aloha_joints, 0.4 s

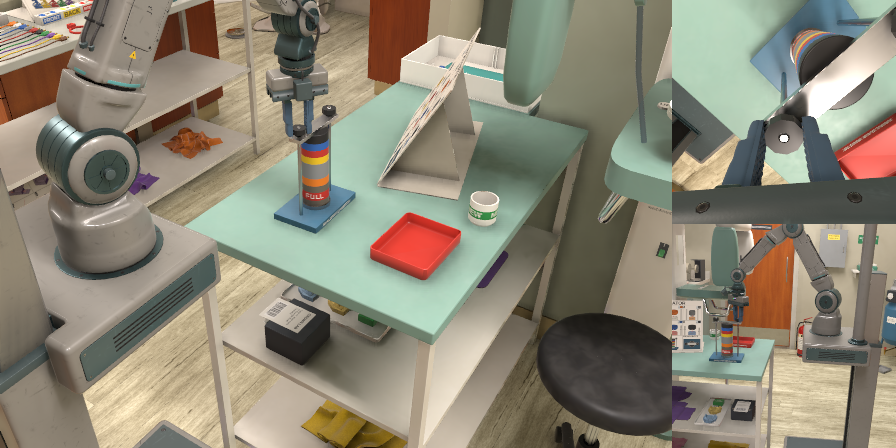R joints 15 25 12 114 -7 42 -53, 512 -45 224, 0 0 -100, 80 -60 0, 28. Torso joints 604. Base. Camera -455 -750 820, 69 44 -57, 54 -84 0
[0.266, 0.439, 0.201, 1.984, -0.127, 0.729, -0.919, 0.26, 0.604, 0.000, 0.000, 0.000]

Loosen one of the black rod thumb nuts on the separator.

[0.448, 0.468, 0.428, 1.983, -0.279, 0.747, -1.729, 0.16, 0.604, 0.000, 0.000, -0.001]
